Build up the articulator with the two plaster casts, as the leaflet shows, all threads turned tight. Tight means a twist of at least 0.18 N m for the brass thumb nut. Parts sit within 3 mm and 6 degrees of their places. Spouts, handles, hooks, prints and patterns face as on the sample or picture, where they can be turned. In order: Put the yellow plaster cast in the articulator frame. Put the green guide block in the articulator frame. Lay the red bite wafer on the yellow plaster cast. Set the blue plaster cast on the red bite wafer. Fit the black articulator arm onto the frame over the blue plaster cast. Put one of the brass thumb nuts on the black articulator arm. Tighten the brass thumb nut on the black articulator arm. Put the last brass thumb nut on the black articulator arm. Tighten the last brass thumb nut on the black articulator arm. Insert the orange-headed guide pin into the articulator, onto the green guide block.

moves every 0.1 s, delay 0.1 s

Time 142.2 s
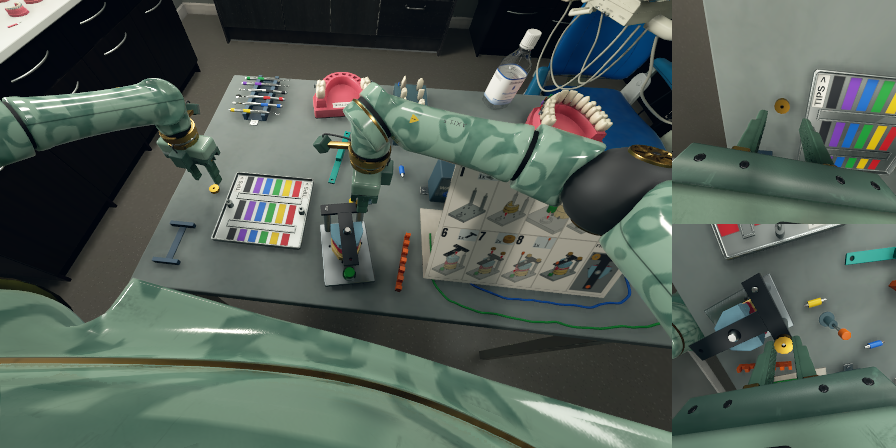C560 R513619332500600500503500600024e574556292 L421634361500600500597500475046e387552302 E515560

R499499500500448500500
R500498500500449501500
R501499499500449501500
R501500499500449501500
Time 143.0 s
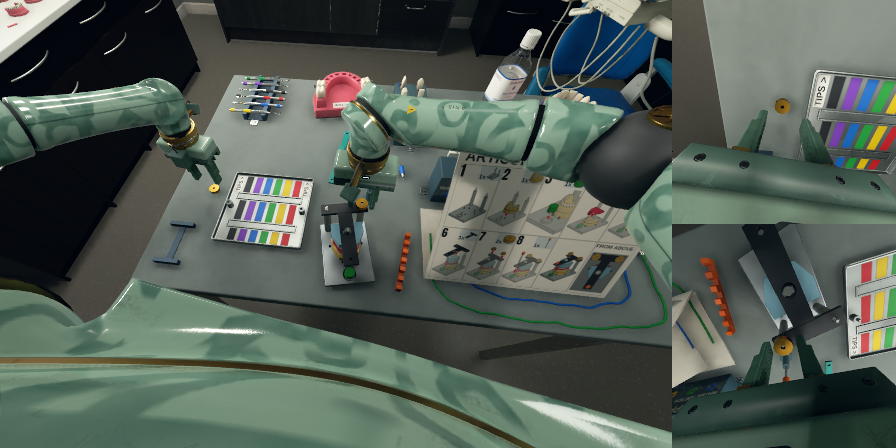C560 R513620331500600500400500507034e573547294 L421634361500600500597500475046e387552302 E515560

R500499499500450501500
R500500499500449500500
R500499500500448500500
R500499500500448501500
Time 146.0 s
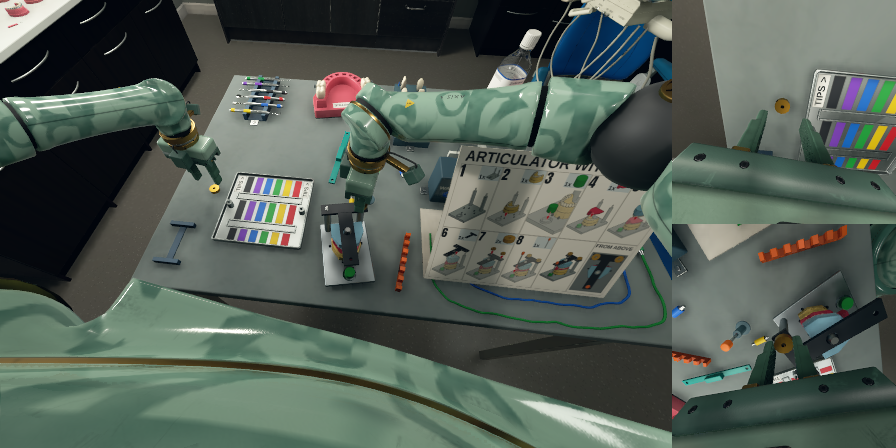C560 R513620332500600500461500408025e572541295 L421634361500600500597500475046e387552303 E515560

R500506498499556499500
R500506497499557499500e501516498
R500506497499557500500
R500506497499557500500
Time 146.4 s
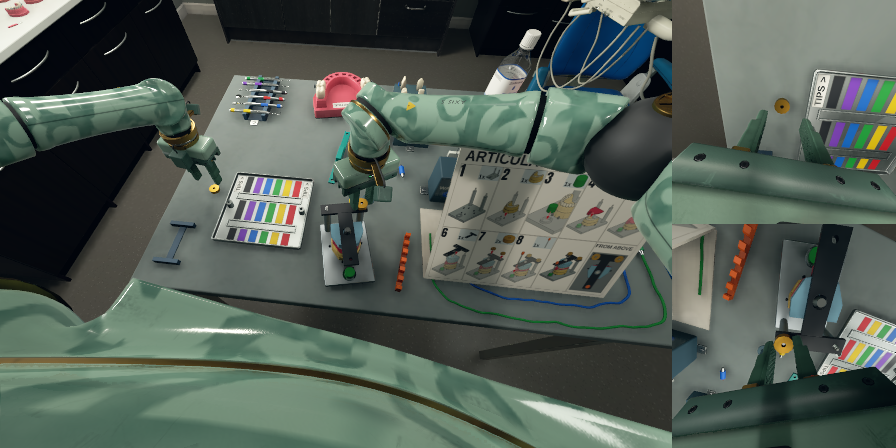C560 R513619332500600500406500467025e573545294 L421634361500600500597500475046e387552302 E515560

R499506497499557500500
R499506497499553500500
R498506497499547500500
R498506497499543500500
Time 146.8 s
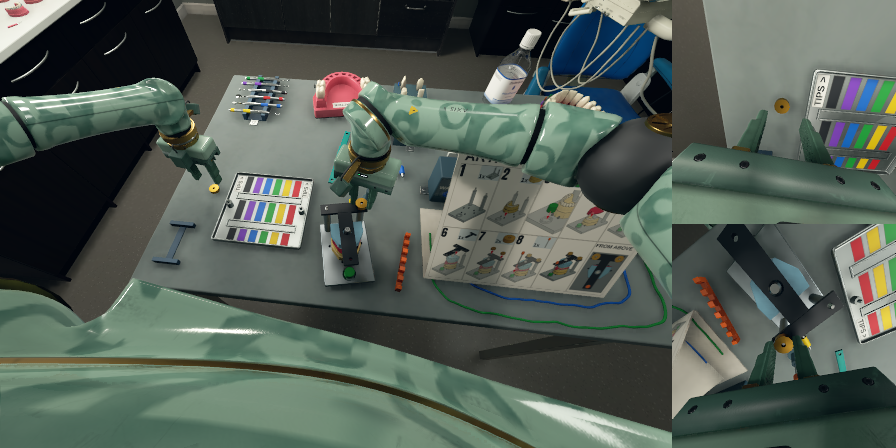C560 R513619332500600500411499546025e574549293 L421634361500600500597500475046e387552302 E515560

R498506497499541500500
R498506497499541500500
R498506497499542500500
R497506498499542500500
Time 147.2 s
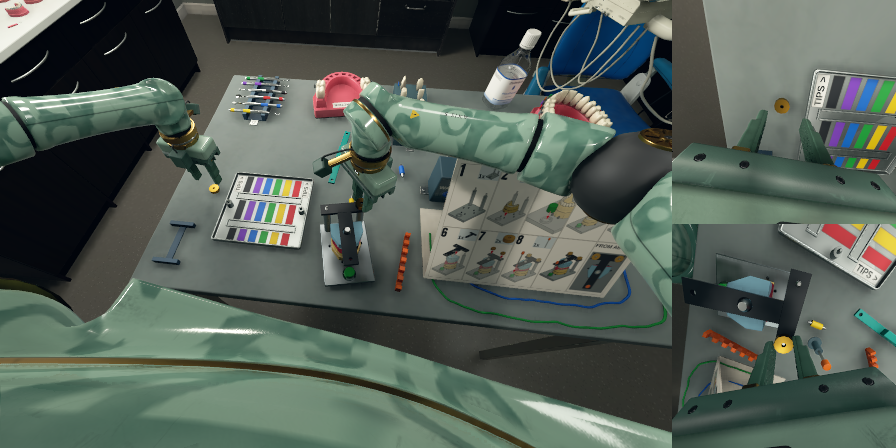C560 R513619332500600501454499589025e574553293 L421634361500600500597500475046e387552303 E515560

R497506498499541500500
R497506498499541500500
R497506498499541500500
R497506499500533500500
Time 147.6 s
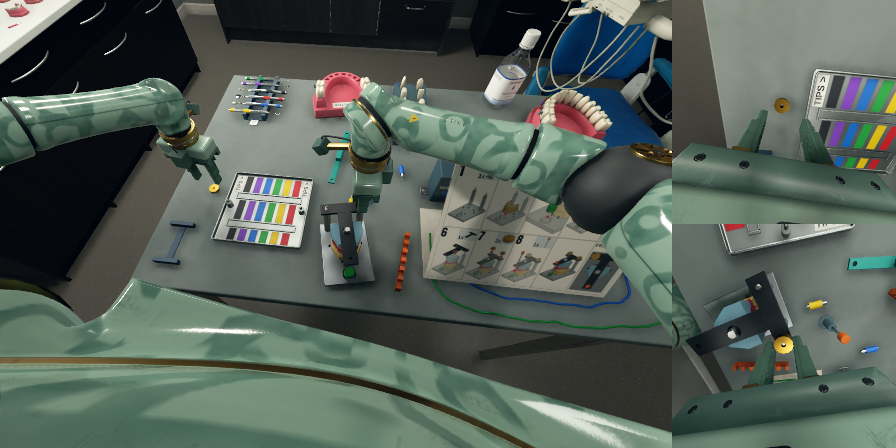C560 R513619332500600500513500599025e574556292 L421634361500600500597500475046e387552303 E515560

R497506499500517500500
hold
hold
R497503499
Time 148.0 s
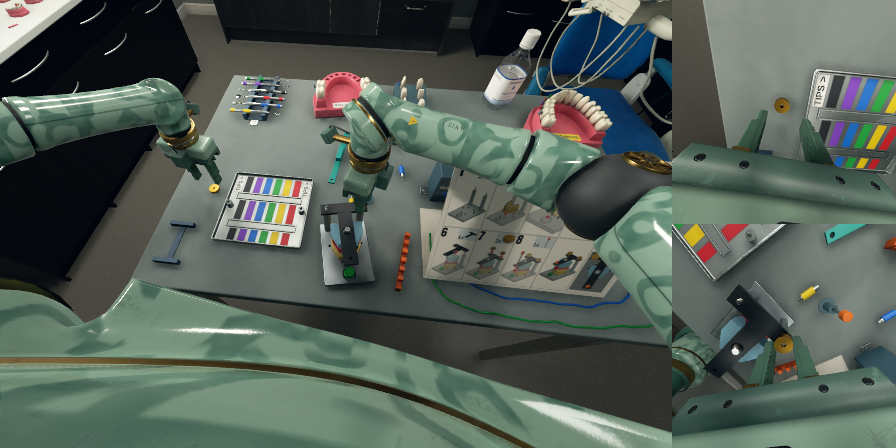C560 R513619332501600500542500591025e573558291 L421634361500600500597500475046e387552303 E515560

R497500499
hold
R497500499500496501510
R498500499500479501509
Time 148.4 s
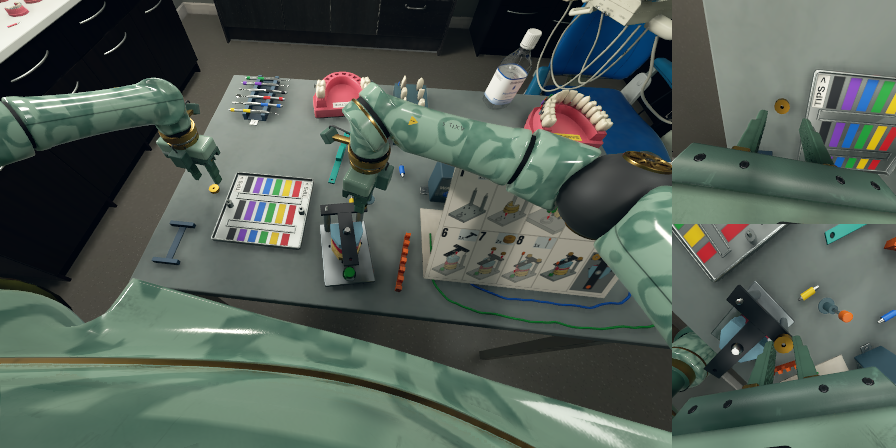C560 R513619331501600500542500591025e574558291 L421634361500600500597500475046e387552302 E515560

R498499499500460501500
R500499500500451501500
R501499500500449501500e500491503
R501500500500448500500
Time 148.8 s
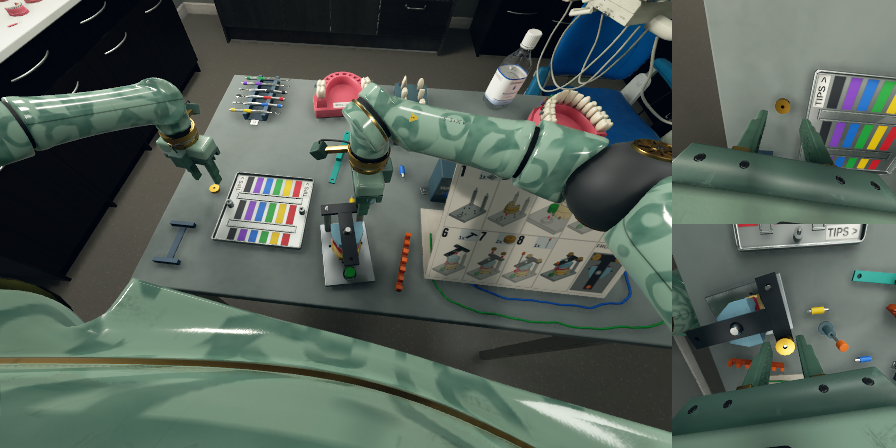C560 R513619331500600500485500599034e574555292 L421634361500600500597500475046e387552302 E515560

R500500500500448500500
R499499499500449500500
R500499499500449501500
R500499500500449501500
